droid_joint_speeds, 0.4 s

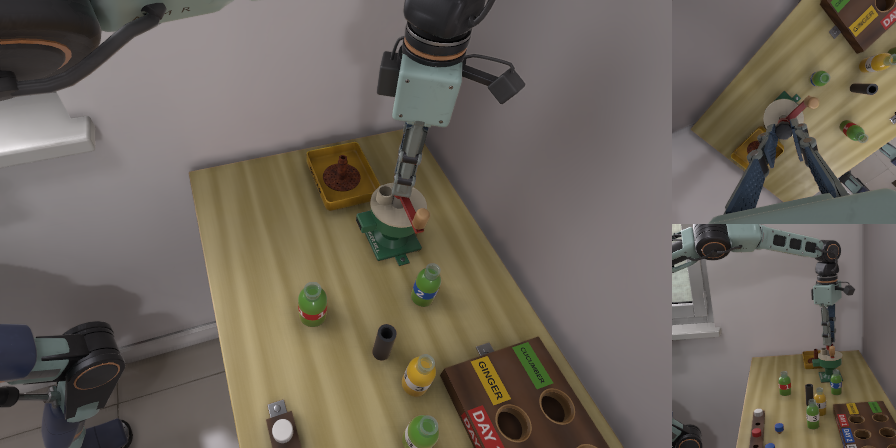R joints 24 67 51 56 -48 75 -123, 688 -38 146, 0 0 -100, -64 -77 0, 24. Torso joints 302. Camera 393 -346 571, 32 52 -79, 88 -48 4

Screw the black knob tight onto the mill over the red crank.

[-0.11, -0.09, -0.30, -0.02, 0.27, -0.07, 1.86, 1.00, 0.000]
